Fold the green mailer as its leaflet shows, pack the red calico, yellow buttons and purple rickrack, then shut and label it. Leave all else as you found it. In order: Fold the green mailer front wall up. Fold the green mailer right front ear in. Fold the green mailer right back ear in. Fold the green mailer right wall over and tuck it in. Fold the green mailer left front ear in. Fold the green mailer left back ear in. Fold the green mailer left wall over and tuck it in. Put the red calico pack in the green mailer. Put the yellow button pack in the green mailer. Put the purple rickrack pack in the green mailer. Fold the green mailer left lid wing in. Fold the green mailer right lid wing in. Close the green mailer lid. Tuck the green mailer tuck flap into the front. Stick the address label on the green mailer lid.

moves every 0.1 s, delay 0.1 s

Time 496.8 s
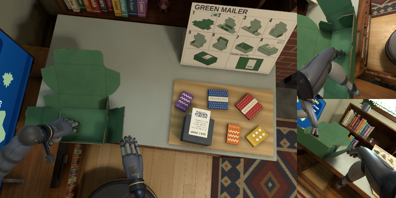C576 R472750253479581554484442580096t515488623i521606624m504606626r488607622l472604602e566724191 L405758269474596486420471447096t519526617i521396625m499384622r488393622l472397603e344719210

R497492504495494501500i501499500e506484510
R498497503i500497501
Ri500496502
Ri500495502
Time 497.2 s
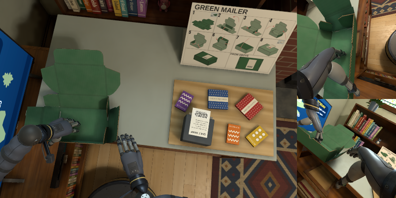C576 R470746254473584547478447582096t515488623i521605624m504606626r488607622l472604602e568718194 L406758269474596486420471447096t519526617i521396625m500385622r488393622l472397603e344719210

Ri500494502
Ri500496501
R500502503
hold
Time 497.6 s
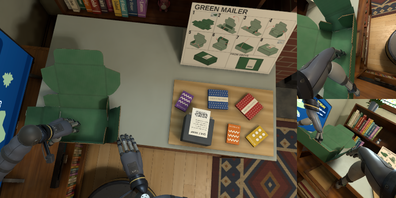C576 R470746254473584547478447582096t515488623i521599626m504606626r488607622l472604602e568718194 L405758269474596486420471447096t519526617i521396625m499384622r488393622l472397603e344719210

R499502503
hold
R500502502
hold
Re499503497
Re496515487
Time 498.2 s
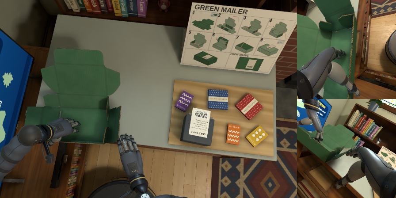C576 R470746254473584547478447582096t515488623i521598626m504606626r488607622l472604602e568718194 L405758269474596486420471447096t519526617i521396625m499384622r488393622l472397603e344719210

R499501502e492526477
Re489530472
Re486529471
Re483529470
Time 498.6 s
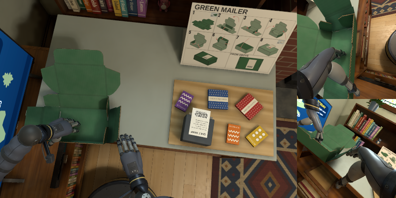C576 R470746254473584547478447582096t515488623i520598626m504606626r488607622l472604602e565727186 L405758269474596486420471447096t519526617i521396625m500384622r488393622l472397603e344719210

Ri501501500e480529469
Re477528469
Re474526470
Re470525470
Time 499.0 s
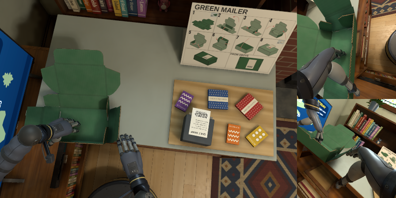C576 R470746254473584547478448582096t515488623i521598626m504606626r488607622l472604602e557739173 L405758269474596486420471447096t519526617i521396625m499384622r488393622l472397603e344719210

Ri501501499e466523470
Ri501502499e463521471
Re461518472
R500501503500500499500i500500501e458515473
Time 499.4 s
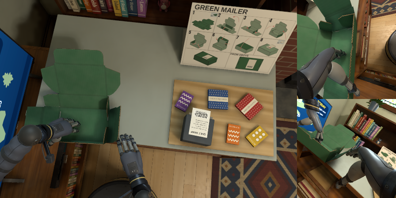C576 R470746254473584547478448582096t515488623i521598626m504606626r488607622l472604602e544749161 L405758269474596486420471447096t519526617i521396625m500384622r488393622l472397603e344719210

R500501503i500498501e456512475
Ri500499500e469508483
Ri500501499
Ri500503499
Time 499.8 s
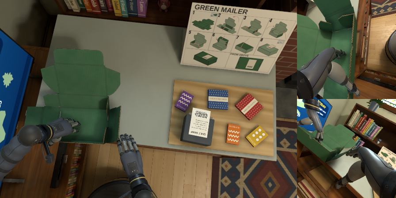C576 R470746254473584547478448582096t515488623i521597627m504606626r488607622l472604602e528754151 L405758269474596486420471447096t519526617i521396625m499384622r488393622l472397603e344719210

Ri500504499
hold
R500502503499500501500t500504501i500495501m500495500r500495500l500497502
R500501507496499504500t500506501i500499500m501500500r500491500l500494504
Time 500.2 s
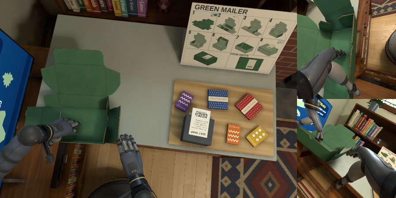C576 R470746254474584547478447582096t515488623i521599626m504606626r488607622l472604602e527754151 L405758269474596486420471447096t519526617i521396625m499384622r488393622l472397603e344719210

R500501512492499507500t500510503i500496501m500498500
R501501516490499509500t500525504i500489500m500492500r500494500l500495502
R501502516489499511500t501538502i500481500m500487500
R501502516489498511500t501535500i500482499m500488500
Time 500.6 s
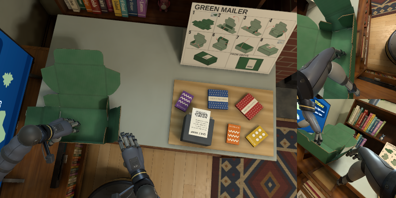C576 R470746257465585539481453586084t515499626i521593627m504603626r488598622l472598606e528754157 L405758269474596486420471447096t519526617i521396625m499384622r488393622l472397603e344719210

R500502516489498511500t501524496m500491500
R501501517488499511500t499472497i501519499m500503500l501498501
R500501517488499511500i501526498
R500501517489499511500t499468499i501527497
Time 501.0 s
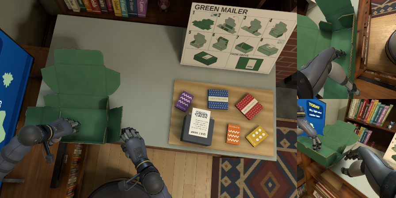C576 R470747262450584524486465593040t516529626i521579626m504590626r488596622l472597606e530753166 L405758269474596486420471447096t519526617i521396625m499384622r488393622l472397603e344719210

R500502517489499511500i500515496
R501502520490499512500
R501503523492500513500i500503499
R500504526493502513500i501499501e499496515
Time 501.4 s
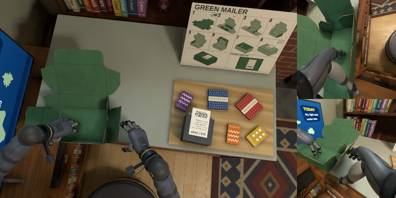C576 R469746268437577510489478597087t515498625i521605623m504596626r488596622l473595607e530752174 L405758269474596486420471447096t519526617i521396625m499384622r488393622l472397603e344719210

R499505528494503513500i501497501e503495517
R500505530494503514500i501495502e502495517
R500505529494503514500i501495501e502494517
R500504529494503514500i501495501e502493517
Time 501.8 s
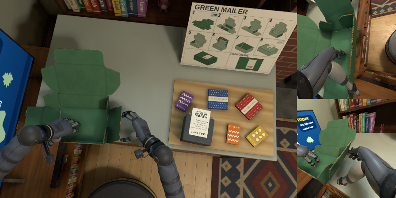C576 R469747279423563506496486599086t515498625i521602624m504596626r488596622l473595607e530750181 L405758269474596486420471447096t519526617i521396625m499384622r488393622l472397603e343719210

R500505529494503514500i501496501e499493517
R499505529494503514500e498493517
R499505529495503514500i500498500e500492518
R500506528495503514500t501501500e501491518
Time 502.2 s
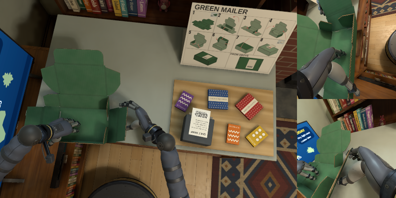C576 R468748290411546504502494600084t514497624i522597626m504596626r488596622l473595607e530746189 L405758269474596486420471447096t519526617i521396625m499384622r488393622l472397603e344719210

R502508528495503514500e498491518
R504509527496502513500
R504510526497500513500
R503510525497500513500t502501500
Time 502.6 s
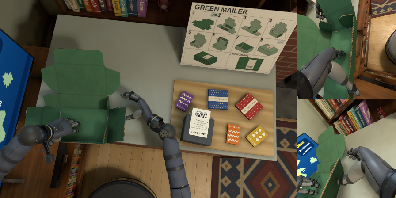C576 R469749301404527505505501600083t514497624i522595625m504596626r488596622l473595607e529743197 L405758269474596486420471447096t519526617i521396625m499384622r488393622l472397603e343719210

R499509523498499511500
R488507516499497506500t502501500
R478505509499495502500
R476504504498494499500
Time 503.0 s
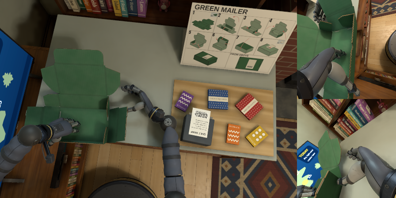C576 R468751309401512502503504600083t515497624i521595625m504596626r488596622l473595607e520738206 L405758269474596486420471447096t519526617i521396625m499384622r488393622l472397603e343719210

R480501501498494498500
R487498496497494498500
R494495493496493498500t499501501
R498494493496493497500
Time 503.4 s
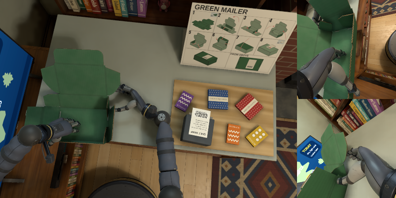C576 R459751308401513492492507599082t515498624i521595625m504596626r488596622l473595607e517735210 L405758269474596486420471447096t519526617i521396625m499384622r488393622l472397603e343719210

R499494495496493497500
R497496495496493497500
R496498496496493497500t501500500
R494500496495493497500
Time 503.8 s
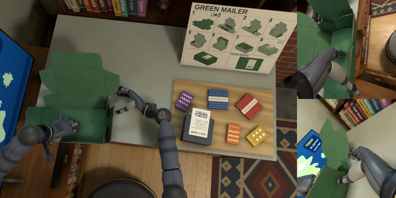C576 R459748304403516480482513598082t514499625i521596625m504596626r488596622l473595607e520733212 L405758269474596486420471447096t519526617i521396625m499384622r488393622l472397603e343719210

R494500496495494496500
R494501496495494496500i499500501
R494500496496494496500t502499500
R493500495496495495500t502499499
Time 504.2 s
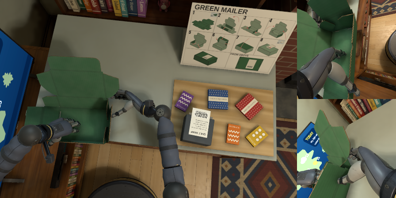C576 R456748301407520470474520594082t514499625i521596625m504596626r488596622l473595607e521730215 L405758269474596486420471447096t519526617i521396625m499384622r488393622l472397603e343719210

R493501495496496493500i500499500r500497500
R493501495496496493500t501504501i500497501m500499500r500495500l500498501
R494501495497496493500t500509502i500494501m500497500
R493500493499496493500t500507502i500495501m500498500
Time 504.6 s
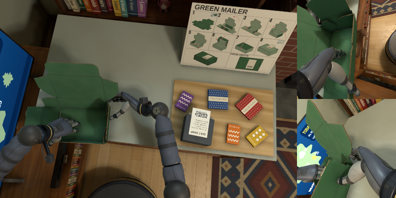C576 R454747298411526463470528591083t515499624i521597626m504596626r488594622l473595607e522728216 L405758269474596486420471447096t519526617i521396625m499384622r488393622l472397603e343719210

R493499493501496493500t500503500
R494499492502497494500t500501500r500499500
R496499494503498496500
R497500496i500498500m500499500l500499501
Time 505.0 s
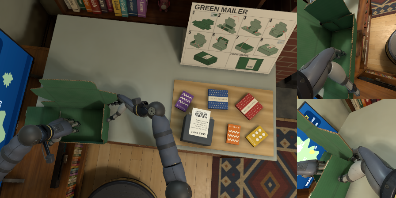C576 R452747295415534459468530590074t515505626i520594626m504594626r488592622l473593608e523728216 L405758269474596486420471447096t519526617i521396625m499384622r488393622l472397603e343719210

Rt501498500i500500499
Rr500499500
Rt501497500m500500499
R499501501t500497499i500501500
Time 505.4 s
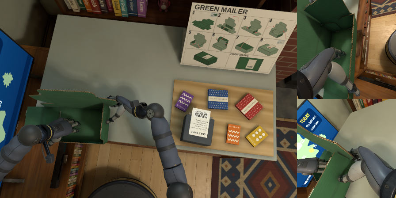C576 R451746293417537458468529590073t515505626i520593626m504594626r488592621l473591608e524729215 L405758269474596486420471447096t519526617i521396625m499384622r488393622l472397603e343719210

R498500498501499499500t500497499r500499500
R497500495502499498500t501497499
Rm500499501r500499500l499501500
R498501499t501499500e504500499
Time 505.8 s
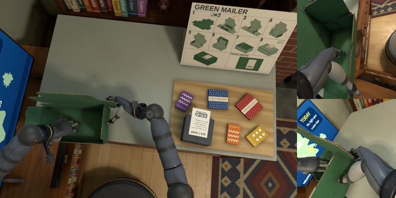C576 R451746292418539459468528590079t514501625i521594626m504595624r487594621l473590609e525729215 L405758269474596486420471447096t519526617i521396625m500384622r488393622l472397603e343719210

Rr500498501
hold
Rt501499500r501498501 Lt497498501
Rr501499500 Lt497493503
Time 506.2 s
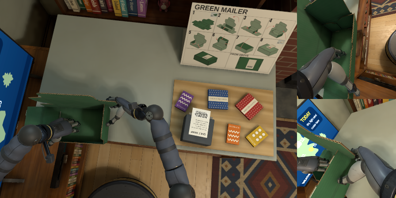C576 R451746291418540459468527591080t514500625i520595626m504596625r487595621l472591609e526729215 L406758269474596486420471447096t519526617i521396625m500384622r488393622l472397603e343719210

hold
hold
hold
hold
hold
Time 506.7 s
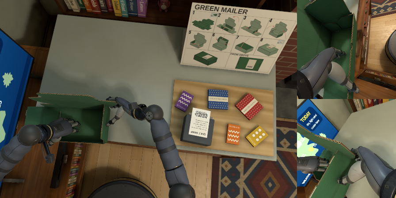C576 R451746291418540459468527591081t515500625i520595625m504596625r487596621l472591609e526729214 L405758269474596486420471448096t519521619i521396625m500384622r488393622l472397603e343719210

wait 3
R496499501499501500500
R494497500498504500500
R493498500497505500500t501500500
R494501501498505500500
R494502500499506501500
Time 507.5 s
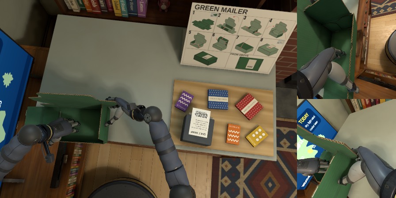C576 R450745291416540462473529592082t513499624i520595626m504596625r487596621l472591609e527730214 L405758269474596486420471448096t519521619i521396625m500384622r488393622l472397603e344719210

R494502500499506501500 L500513499495501503500
R495502500499506501500
R495503500500506502500
R495503499500506502500
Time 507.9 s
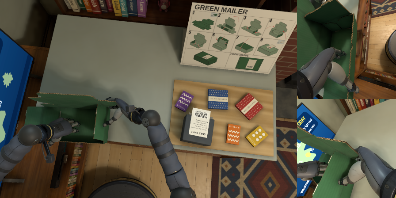C576 R449745291413539469480530593082t512498624i520594626m504595625r488596621l472591609e527732211 L405758269474596486420471447096t519521619i521396625m500384622r488393622l472397603e344719210

R496503499501506502500
R496503499501507502500
R496504500501507502500
R495504500501507502500r500499501e503506491
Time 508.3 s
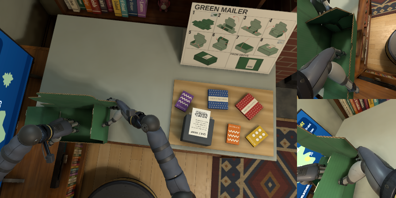C576 R449745291410537477487527595081t512498624i520594626m504595626r488597621l472591609e528735207 L405758269474596486420471447096t519521619i521396625m500384622r488393622l472397603e344719210

R495504499501506502500e506505492
R496505499502506502500e506505492
R496505500502506502500r500499500e505505491
R496505500502507502500r500501500
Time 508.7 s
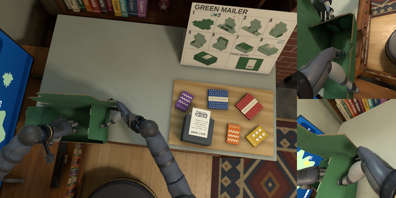C576 R448745291408535485494525597083t514496624i520594626m504595626r488598622l472591609e531737204 L405758269474596486420471447096t519521619i521396625m500384622r488393622l472397603e344719210

R496506500502507501500
R495508500503506500500r500499500
R494510500503505499500r499500500
R493512500503505498500
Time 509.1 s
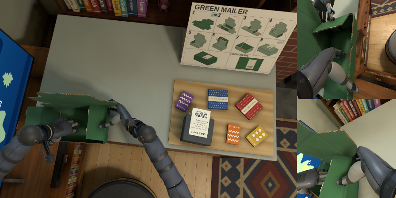C576 R447746291406534494501521598084t517496624i520594626m504595626r488599622l472591609e531739201 L405758269474596486420471447096t519521620i521396625m500384622r488393622l472397603e344719210

R492514500503504497500
R493511500
R495508500500501499500
R495507501 Lt498498501
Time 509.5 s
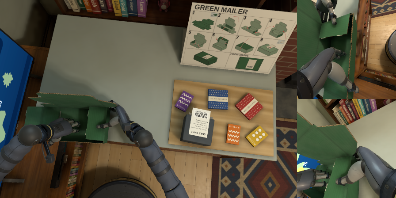C576 R446748290407537500507517598084t519496624i520594626m504595626r487599622l472592608e530741198 L405758269474596486420471447096t518521620i521396625m500384622r488393622l472397603e344719210

Lt498497501
R496507501
R497507501500503500500
R499507500499507500500
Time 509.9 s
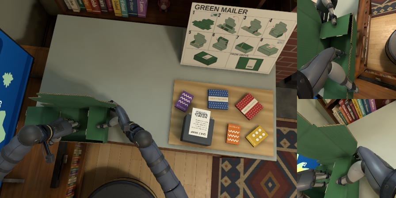C576 R446748290407537501508517598083t519496624i520594626m504595626r487599622l473592608e529742198 L405758269474596486420471447096t518520620i521396625m500384622r488393622l472397603e344719210

R501506500499510500500
R503505501500511499500e494508488
R504504501500511499500e497506490
R504504501500511499500e493508488
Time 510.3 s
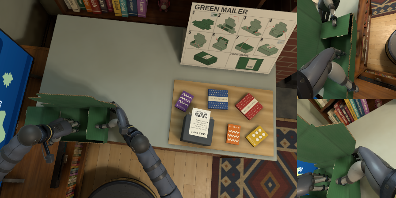C576 R446749290408538512520517597084t519496624i520595626m504595626r487600621l472591608e527745194 L405758269474596486420471447096t518519620i521396625m500383622r488393622l472397603e344719210

R504504499500512499500e488510484
R505504498500514499500e487510482
R505504496500515499500r501499500e487510482
R506503496500515498500t496505500r501499500e486509483
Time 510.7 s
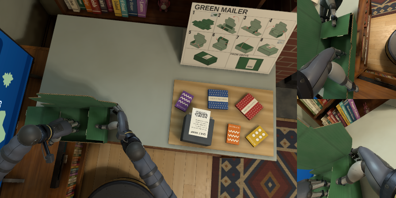C576 R448748290412538527535517592084t519496624i521595626m504597626r487600621l472591608e523748189 L405758269474596486420471447096t518518620i521396625m500383622r488393622l472397603e344719210

R505503496499515498500t497507501i500497501r501499500e485508484
R505503496499515499500t497509501i500496501m500494500e485507485
R504503496500514499500t497507501r500499500e488506488
R504503498500511499500t496504500i500497500m500499500r500499500e492503493
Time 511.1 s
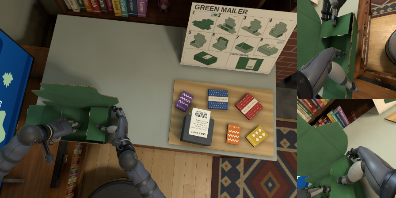C576 R450748288420539545554516583081t519499625i521596626m504594626r488599621l472591608e518751183 L405758269475596486420471448096t517518621i521396625m501382622r488393622l472397603e344719210

R503503501500507499500t496497499i500503499m500503499r500498500l500506498e496501496
R502504503t495496499m500503500
Rt495496500
Rt494496500
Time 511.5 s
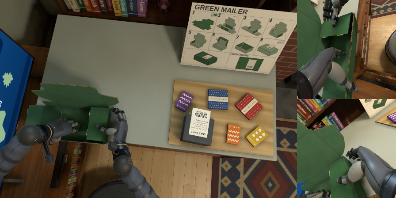C576 R451748287425540553563516576080t518499624i521595626m504595625r488597621l472594607e516752181 L405758269475596486420471448096t516518621i521396625m501382622r488393622l472397603e344719210

R501504501500501499500t495504500i500496500m500496500r500495500l500495502
R501502497499504495500t497510500i500488500m500489500r500487500l500488502e498501500
R501501493499507491500i500488500m500488500l500488502e499500504
R500499494500505487500t497510500i500489500m500488500r500489500l500495500e505496511
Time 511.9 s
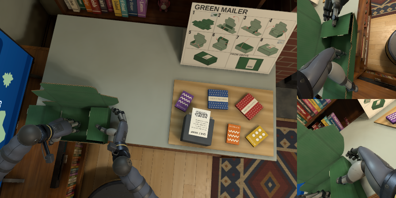C576 R451748286427541555565514575076t518500625i521591625m504592626r488592621l473590609e515752181 L405758269475596486420471448096t516518621i521396625m501382622r488393622l472397603e343719210

R499498496500501485500t496510500i500495500m500495500l500499500e510493517
R498498497500498484500t496502500i500498500m500499500e509493517
R497498497500497483500t497513499i500492499m500496499l500499500
R496499498499495484500t497525496i500485498m500491498
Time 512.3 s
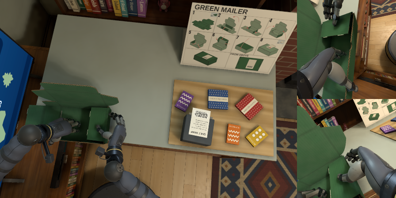C576 R451746283439554558569501573056t520511625i521581625m504582626r488581621l473584609e518750186 L405758269475596486420472448096t516518621i521396625m501382622r488393622l472397603e343719210

R495499499498493485500t498530494i500484498m500490498
R495500500498491485500t495495500i500506501m500502501
R494501500498491486500t494481502m500506502
R494501500498491486500t493471503m500507501e506491516
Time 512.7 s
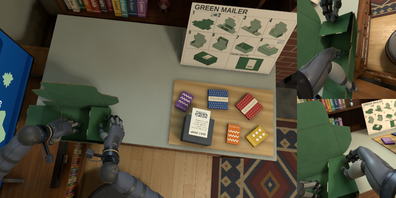C576 R449744281447567552561487578021t520535621i521568624m504575624r488581621l473583609e519747192 L405758269475596486420471448096t517518621i521396625m501382622r488393622l472397603e343719210

R495502501498491486500t493476501m500502500
R496502502497490486500t493481500
R496503503497489487500t493487499
R496503503497488488500
